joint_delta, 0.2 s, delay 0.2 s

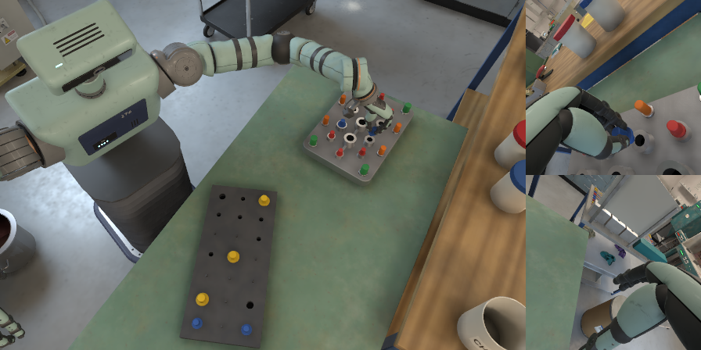R joints 156 95 -94 103 -123 116 -169, 508 -324 335, 0 0 -100, 98 -21 0, 81, tips 13 -10 103, 18 89 104, 3 90 105. L joints 48 81 -4 89 88 -108 82, 592 533 96, 0 -1 -100, -77 -64 1, 5, tips 12 -30 104, 19 -47 106, 5 -48 105. Torso joints 102. Base. Camera 845 -125 908, -37 35 -86, 68 74 1

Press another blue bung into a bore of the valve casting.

Rt500500500 L503500497504501497506495t501488496i499507498m499507497 B500500500
